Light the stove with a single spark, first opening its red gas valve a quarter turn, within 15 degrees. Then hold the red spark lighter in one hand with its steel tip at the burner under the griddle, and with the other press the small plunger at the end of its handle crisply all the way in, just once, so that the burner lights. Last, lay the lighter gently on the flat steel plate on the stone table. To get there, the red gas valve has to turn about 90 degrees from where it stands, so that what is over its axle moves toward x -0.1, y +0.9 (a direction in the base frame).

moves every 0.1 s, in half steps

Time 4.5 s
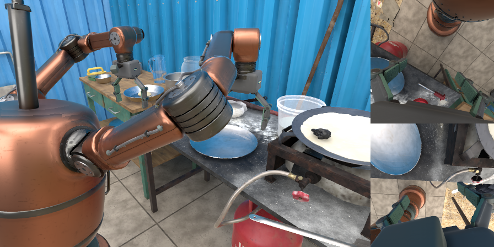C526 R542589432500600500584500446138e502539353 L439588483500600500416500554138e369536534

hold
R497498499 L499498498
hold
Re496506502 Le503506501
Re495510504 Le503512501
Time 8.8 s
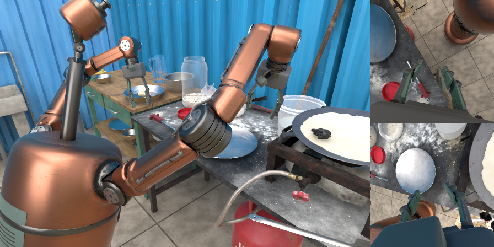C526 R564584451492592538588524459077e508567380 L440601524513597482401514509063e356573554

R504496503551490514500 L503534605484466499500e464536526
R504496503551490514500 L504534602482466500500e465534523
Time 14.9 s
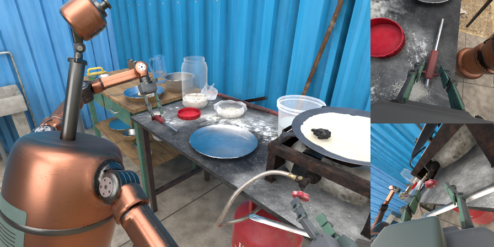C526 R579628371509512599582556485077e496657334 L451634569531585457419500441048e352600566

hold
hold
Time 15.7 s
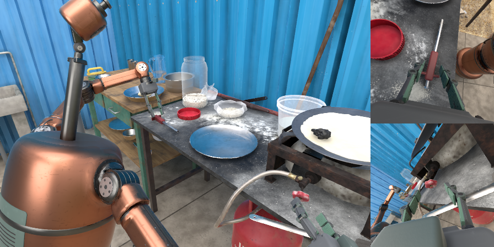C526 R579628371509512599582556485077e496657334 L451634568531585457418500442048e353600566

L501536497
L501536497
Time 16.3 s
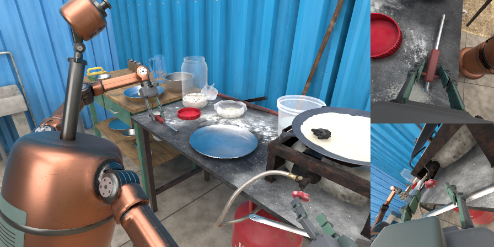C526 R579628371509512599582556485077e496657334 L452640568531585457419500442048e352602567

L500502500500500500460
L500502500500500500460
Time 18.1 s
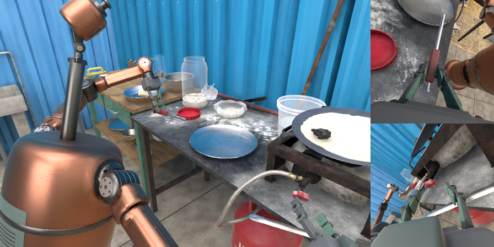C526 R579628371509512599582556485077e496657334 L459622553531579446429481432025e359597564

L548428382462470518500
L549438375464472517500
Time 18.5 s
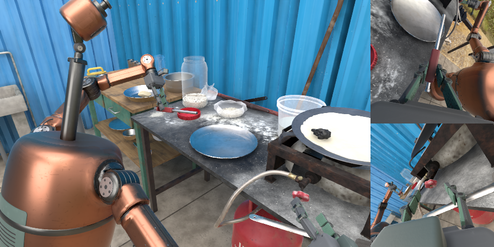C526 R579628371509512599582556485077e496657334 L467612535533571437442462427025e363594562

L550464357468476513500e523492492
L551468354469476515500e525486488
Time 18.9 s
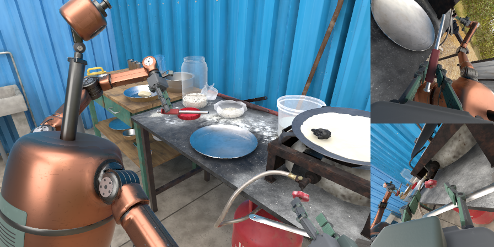C526 R579628371509512599582556485077e496657334 L475606513536563431455447428025e367592561

L550470353471476514500
L551468354470476512500
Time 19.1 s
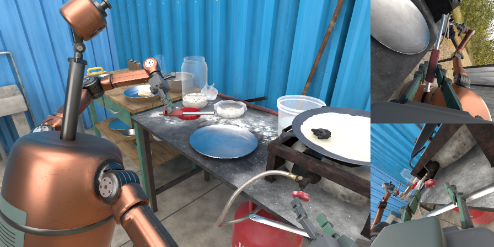C526 R579628371509512599582556485077e496657334 L479604502538559429462440430025e370591559

L551468354470476512500
L551468354468476513500
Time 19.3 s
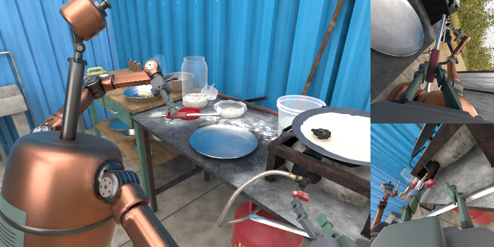C526 R579628371509512599582556485077e496657334 L483602491541555427468434432025e373590558

L551468354468476513500e548480471
L551468354468476513500
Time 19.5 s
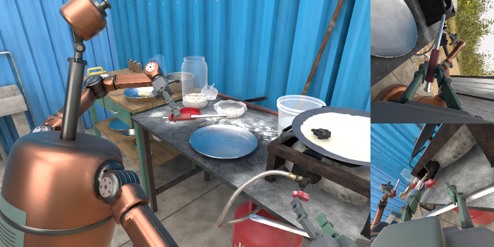C526 R579628371509512599582556485077e496657334 L487600480543551425475427436025e377589556

R499500503500500500494 L551468354470476512500
R500500513 L551470354471476514500
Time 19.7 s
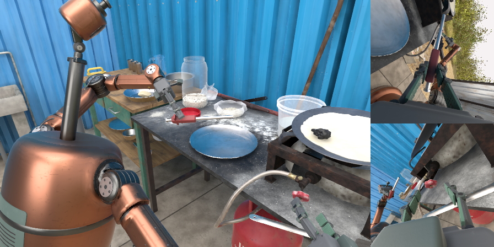C526 R579628371509512599582556485077e496657334 L490598472545547424479423440025e381587553

R500500529 L551470354471476514500
R503498547 L551468354471476514500
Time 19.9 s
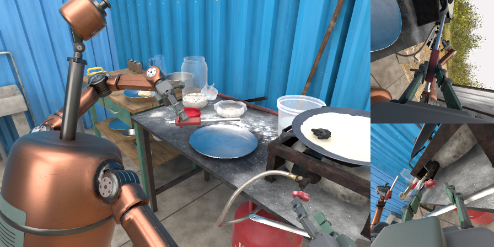C526 R579628371510512599582556485071e496658334 L494596461548543424486418445025e386585549

R502498561 L551468354470476512500
R503500567 L553468355470476512500
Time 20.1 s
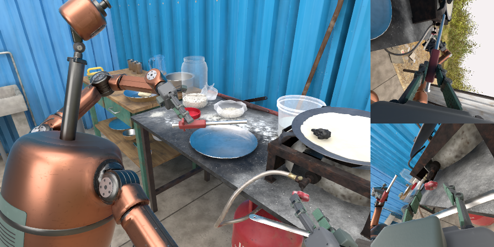C526 R579628375510513599582556485071e496659335 L497593450551540424493414450025e391582545

R504504565 L554470357470474512500
R504504551 L560476359470474512500
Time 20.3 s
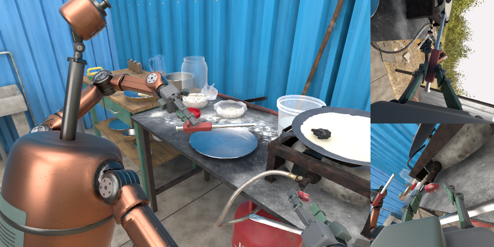C526 R580628381509513599582556485071e496661336 L503591437555535424500409458025e396580539

R502504537502500499460 L567484365470474512500
R501502522500502500460 L582496373470474512500
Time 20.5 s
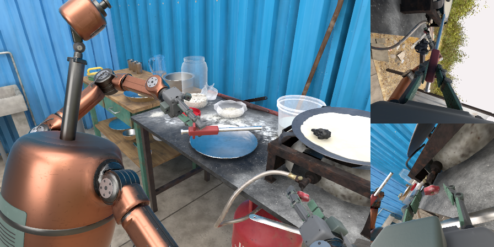C526 R580629385509512599582556485069e497663337 L507589426559531425506406466025e401577532

R499500512500502500460 L593508383468474513500
R500498504500500500460 L599516391471474514500
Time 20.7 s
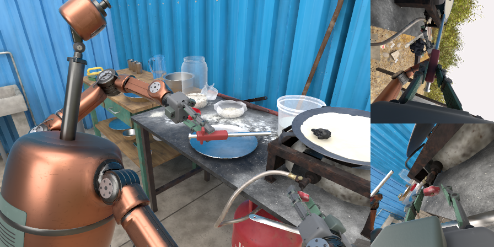C526 R580629386510512599582556485054e496664337 L514589417563527427511404474025e407576525

R498498501500500500460 L597518401472476511500
R500498500500500500460 L582518421477480508500
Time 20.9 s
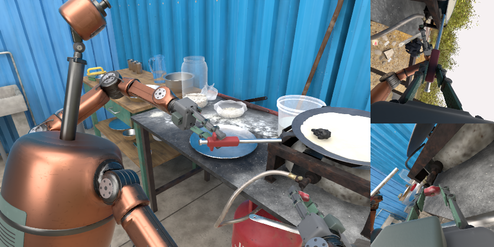C526 R580629386510512599582556485045e496664337 L521590409566524429517403482025e414577517

R500500500500500500490 L563514441483484506500
R500500500500500500490 L539508466
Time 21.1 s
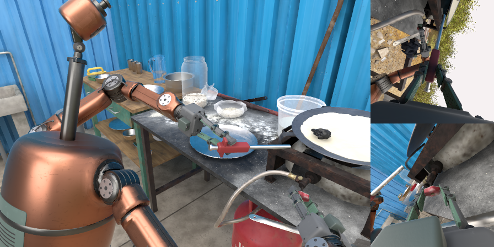C526 R580629386510512599582556485045e496664337 L527592404569522431519403488025e418579511

R500500500500500500490
hold
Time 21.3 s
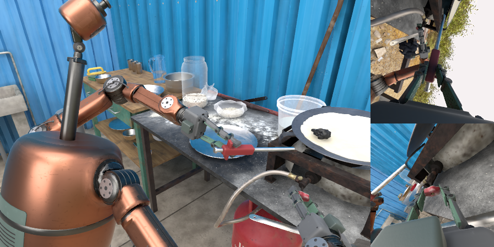C526 R580629386510512599582556485045e496664337 L529592402570521432520403490025e419580508

hold
hold
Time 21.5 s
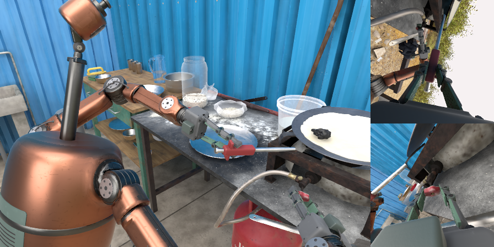C526 R580629386510512599582556485045e496664337 L530592402570521432520403491025e420580508

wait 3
R500500500497504493500
R500500500492508484500
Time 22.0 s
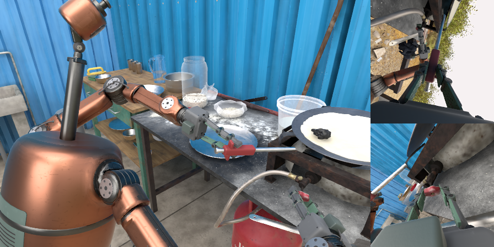C526 R580629386510512599582555485045e496664337 L530593402570521432520402491025e420580508

R500500500485514474500
R500500500481520465500 L498498501
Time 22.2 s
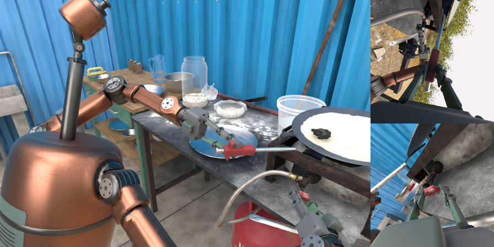C526 R580629386512514598583553483045e495664336 L530593402570521432520402491025e420580508

R500500500476524458500
R500500500475524456500
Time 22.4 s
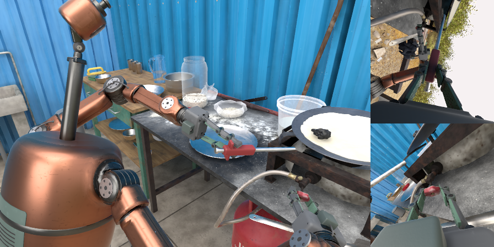C526 R580629386520518596587542474045e493666336 L530592402570521432520402491025e420580508

R500500500474526455500
R500500500474526455500
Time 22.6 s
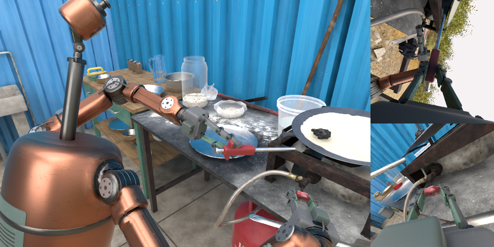C526 R580629386528521594589530466045e490669335 L530592402570521432520402491025e420580508

R500500500474526455500
R500500500474524455500
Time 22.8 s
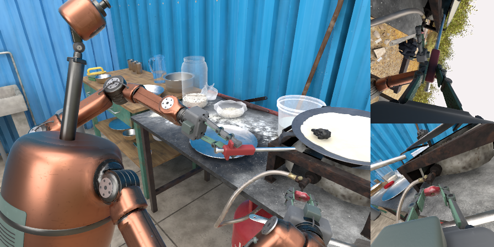C526 R580629386537524590590517459045e487671334 L530592402570521432520402491025e420580508

R500500500474524455500
R501500502474524455500
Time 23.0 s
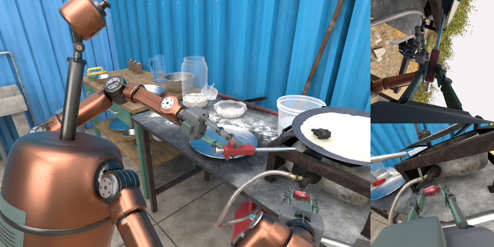C526 R580629386543525587589508454045e485674334 L530592402570521432520402491025e419580508

R501500502474524455500
R501500502474524455500
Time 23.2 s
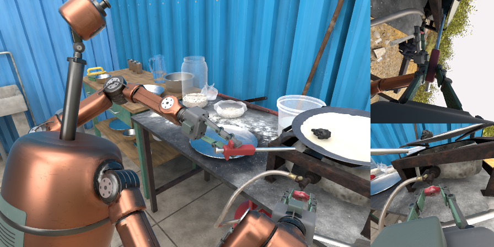C526 R579629386553525581585491447045e482677335 L529592402570521432520402491025e419580508

R501500502474524455500
R501502502474524455500
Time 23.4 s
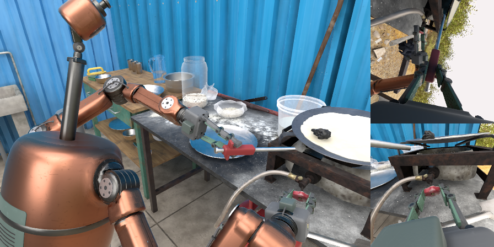C526 R579629386559524577581482444045e479680336 L530592402570521432520402491025e419580508

R501502502474524455500
R501502502474524455500
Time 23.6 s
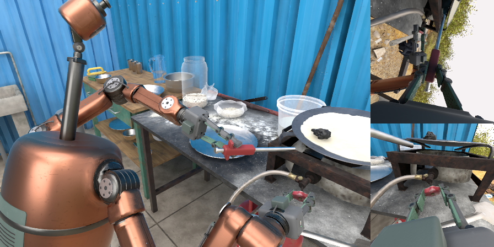C526 R579629386566521572575469441045e477684337 L529592402570521432520402491025e419580508

R501502502474524455500
R501502502474524455500
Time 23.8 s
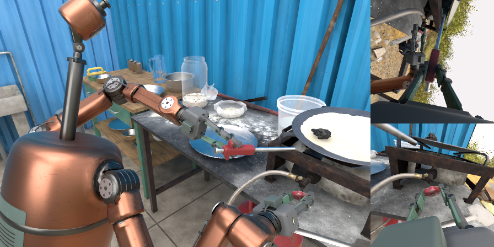C526 R579629387574517565564455438045e474687339 L529592402570521432520402491025e419580508

R503502501474524455500
R503502501474524455500
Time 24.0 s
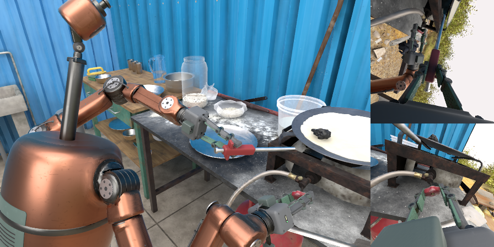C526 R579629387580512559555444438045e471692342 L529592402570521432520402491025e419580508

R503502501479522459500
R503502501482518466500
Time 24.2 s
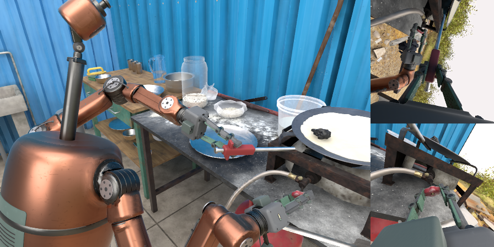C526 R579629387584507554544435439045e469696345 L529592402570521432520402491025e419580508

R503502501487512477500
hold
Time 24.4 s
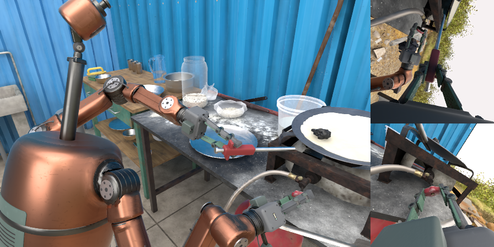C526 R579629387587502550537429440045e468699348 L530592402570521432520402491025e419580508

hold
hold
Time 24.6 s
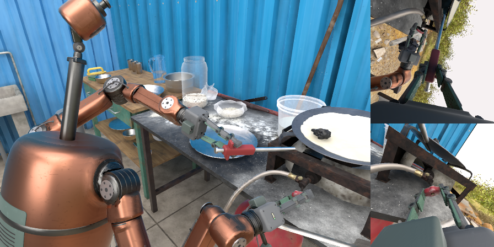C526 R579629387587501549535428440045e467699349 L530592402570521432520402491025e419580508

hold
R503500501499500498512 L512502503
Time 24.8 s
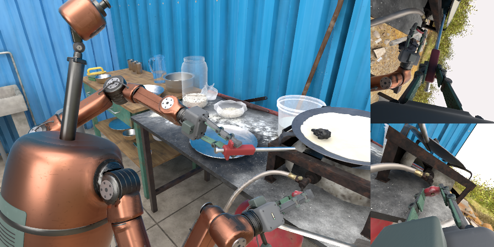C526 R579629387587501549535428440045e467699349 L530592402570521432520402491025e419580508

R503500501499500498521 L527508505
R496496502 L554514512
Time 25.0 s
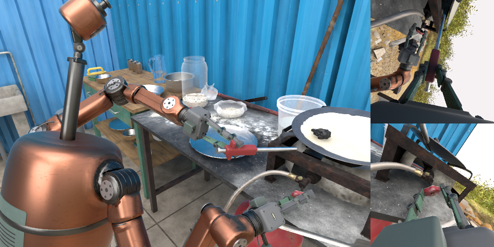C526 R579629387587501549535428440051e467699349 L531593402570521432520403491025e420581507

R487490502 L575520518
R477486498 L596520525
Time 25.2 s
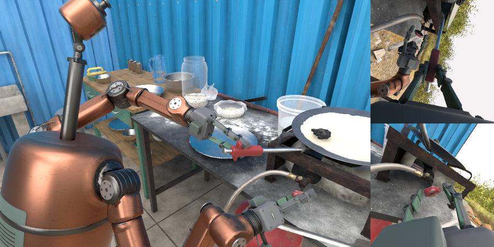C526 R579628387587501549534427440066e467699349 L537594403570521432520403490025e423584506

R470486492 L603522526
R474490492e466480461 L578516521
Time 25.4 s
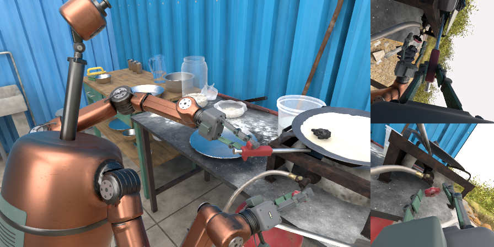C526 R576628386587501549534427440066e466699348 L546596406570521432520403490025e426590502

R481494493e451460433 L546508514
Re440440411
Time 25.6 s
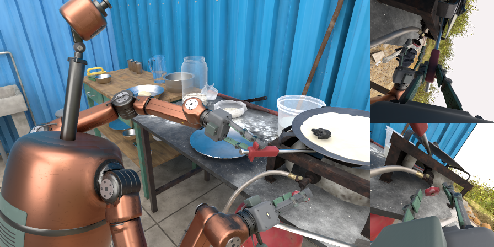C526 R575627386587501549534427440066e463697344 L549597406570521432520403491025e428594498

Re437426404
R497498499499500498500e440414407
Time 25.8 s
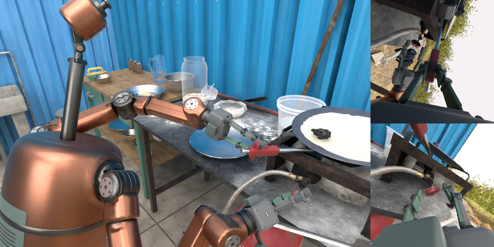C526 R575627386587501549534427440066e459692337 L550597407570521432520402491025e429594498

Re443410412
Re449406420
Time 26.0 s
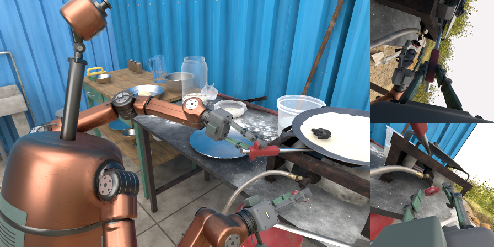C526 R575627386587501549534427441066e454686330 L550597407570521432520402491025e429594498

R498498501e452406426
R498498501e461408437
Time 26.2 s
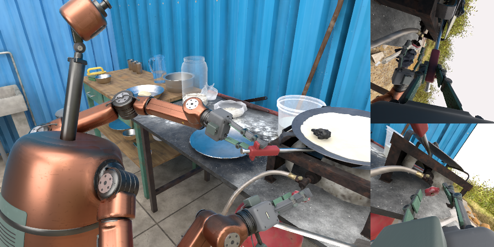C526 R575627386587501549534427441066e451679324 L550597407570521432520402491025e429594498

Re467410445
Re471416452
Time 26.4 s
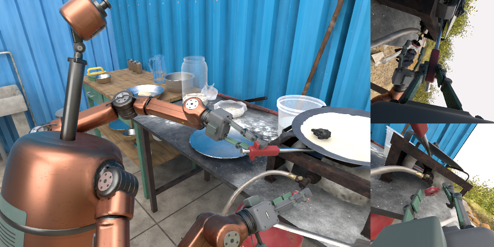C526 R575627386587501549534427441066e448672320 L550597407570521432520402491025e429594498

Re478416457
Re479422461
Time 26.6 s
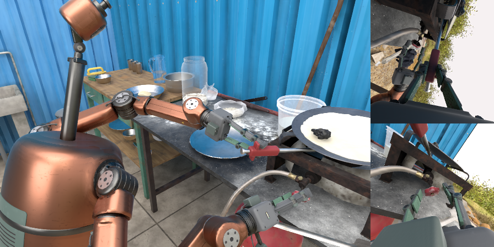C526 R575627386587501549534427441066e446666316 L550597407570521432520402491025e429594498

Re483426468
Re485436474
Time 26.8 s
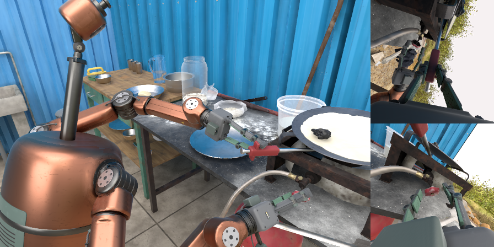C526 R575627386587501549534427441066e445660314 L549597407570521432520402491025e429594498

Re490440478
hold
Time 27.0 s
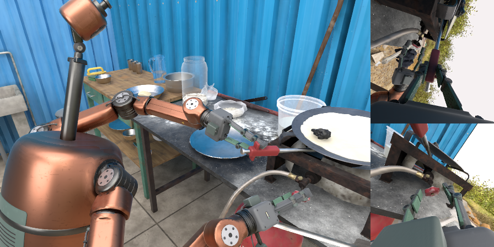C526 R575627386587501549534427441066e444656312 L550597407570521432520402491025e429594498

Re496452486
hold
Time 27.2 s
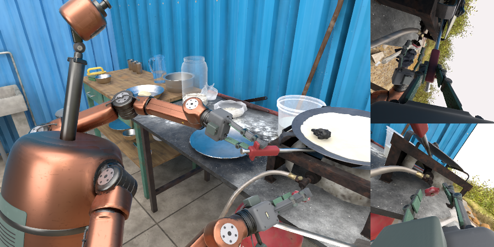C526 R575627386587501549534427441066e443653311 L549597407570521432520402491025e429594498

Re496452486
hold
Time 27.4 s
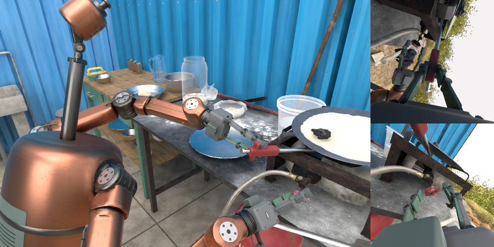C526 R575627386587501549534427441066e443650310 L550597407570521432520402491025e429594498

Re498460490
hold
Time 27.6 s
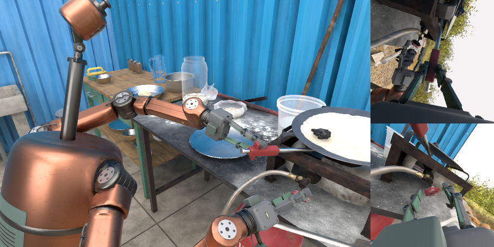C526 R575627386587501549534427441066e443647309 L550597407570521432520402491025e429594498

Re499470494
hold
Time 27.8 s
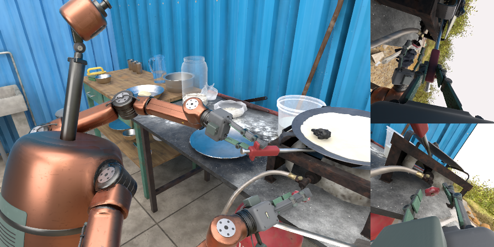C526 R575627386587501549534427441066e443644309 L550597407570521432520402491025e429594498

Re502470495
R498498501
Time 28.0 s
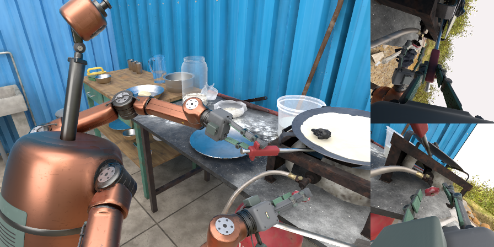C526 R575627386587500549534427440066e443643309 L550597407570521432520403491025e429594498

hold
Re501482497
